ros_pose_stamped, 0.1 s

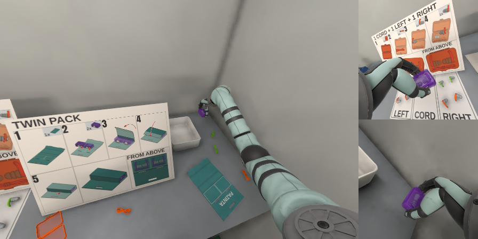R 650 -451 59, -1 -7 -100, 100 -9 0, 53, tips 13 7 105, 18 72 105, 4 72 105. L 451 437 157, 11 -30 -95, -94 -35 0, 38, tips 13 -12 105, 18 -63 105, 4 -63 105. Base. Head -25 31. Camera 185 -38 522, 65 -36 -67, -41 -91 9
right_pose: {position: {x: 0.6498, y: -0.4512, z: 0.0586}, orientation: {x: 0.739, y: 0.672, z: -0.028, w: 0.025}}
right_gripper: {position: 0.0526}
right_thumb: {thumb_x: 0.0130, thumb_y: 0.0068, thumb_z: 0.1048}
right_index: {index_x: 0.0179, index_y: 0.0717, index_z: 0.1055}
right_middle: {middle_x: 0.0036, middle_y: 0.0722, middle_z: 0.1051}
left_pose: {position: {x: 0.4510, y: 0.4375, z: 0.1570}, orientation: {x: 0.809, y: -0.564, z: 0.135, w: 0.094}}
left_gripper: {position: 0.0380}
left_thumb: {thumb_x: 0.0132, thumb_y: -0.0123, thumb_z: 0.1046}
left_index: {index_x: 0.0177, index_y: -0.0625, index_z: 0.1055}
left_middle: {middle_x: 0.0040, middle_y: -0.0633, middle_z: 0.1047}
base: {forward: 0.0000, left: 0.0000, turn_left: 0.000}
head: {pan: -0.437, tilt: 0.539}

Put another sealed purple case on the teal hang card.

right_pose: {position: {x: 0.6480, y: -0.4311, z: 0.0950}, orientation: {x: 0.730, y: 0.682, z: -0.028, w: 0.025}}
right_gripper: {position: 0.0376}
right_thumb: {thumb_x: 0.0136, thumb_y: 0.0184, thumb_z: 0.1043}
right_index: {index_x: 0.0177, index_y: 0.0643, index_z: 0.1054}
right_middle: {middle_x: 0.0036, middle_y: 0.0678, middle_z: 0.1044}
left_pose: {position: {x: 0.4510, y: 0.4377, z: 0.1569}, orientation: {x: 0.809, y: -0.564, z: 0.135, w: 0.095}}
left_gripper: {position: 0.0231}
left_thumb: {thumb_x: 0.0135, thumb_y: -0.0213, thumb_z: 0.1036}
left_index: {index_x: 0.0174, index_y: -0.0578, index_z: 0.1051}
left_middle: {middle_x: 0.0041, middle_y: -0.0609, middle_z: 0.1046}
head: {pan: -0.435, tilt: 0.540}
